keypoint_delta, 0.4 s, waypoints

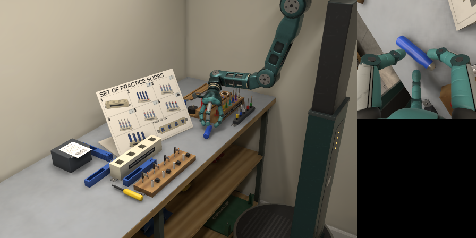R 131 878 1641, -14 86 -50, 23 51 83, 48, tips 0 -32 152, 28 16 152, -28 16 152. Base. Camera 922, -1 46 89, 100 2 0

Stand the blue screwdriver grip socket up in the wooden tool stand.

R500518500499497496501502504t500500500i501501500m500500500 B500500500
